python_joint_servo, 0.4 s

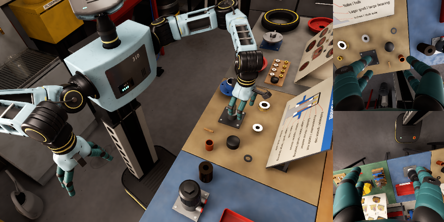R joints 25 123 -3 124 -52 92 116, 318 -353 394, 0 0 -100, 0 100 0, 112, tips 19 -66 131, 19 66 131, -19 66 131, -19 -66 131. L joints 104 47 -101 98 -80 88 -40, 493 199 261, 0 0 -100, 0 -100 0, 72, tips 19 45 131, 19 -44 131, -19 -44 131, -19 43 131. Torso joints 832. Base. Camera 736 -374 951, -51 42 -75, 74 66 -13
right.servo_j([0.436, 2.145, -0.058, 2.163, -0.900, 1.608, 2.029])
right.gripper.move(0.112)
right.move_thumb(0.019, -0.066, 0.131)
right.move_index(0.019, 0.066, 0.131)
right.move_middle(-0.019, 0.066, 0.131)
right.move_ring(-0.019, -0.066, 0.131)
left.servo_j([1.820, 0.812, -1.762, 1.706, -1.401, 1.534, -0.696])
left.gripper.move(0.072)
left.move_thumb(0.019, 0.045, 0.131)
left.move_index(0.019, -0.044, 0.131)
left.move_middle(-0.019, -0.044, 0.131)
left.move_ring(-0.019, 0.043, 0.131)
torso.move(0.832)
base.move(0.000, 0.000, 0.000)

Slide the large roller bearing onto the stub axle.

right.servo_j([0.433, 2.146, -0.056, 2.163, -0.900, 1.607, 2.030])
left.servo_j([1.733, 1.044, -1.817, 1.699, -1.504, 1.456, -0.929])
left.gripper.move(0.075)
left.move_thumb(0.019, 0.046, 0.131)
left.move_index(0.019, -0.045, 0.131)
left.move_middle(-0.019, -0.045, 0.131)
left.move_ring(-0.019, 0.045, 0.131)
